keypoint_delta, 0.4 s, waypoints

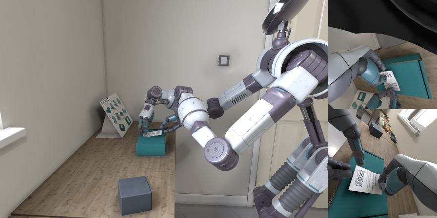R -112 458 1304, -14 99 0, -36 -5 -93, 0, tips 20 45 150, 31 59 153, 5 62 153. L 8 431 1287, -79 61 9, -58 -69 -43, 17, tips 22 -40 153, 30 -77 154, 6 -76 155. Base. Camera 1333, 0 24 97, 100 -1 0

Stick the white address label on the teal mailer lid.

R500507500502499501502499501t505528488i499483491m501491495 L522497497503502501498496497t500501500i500500500m500500499 B500500500
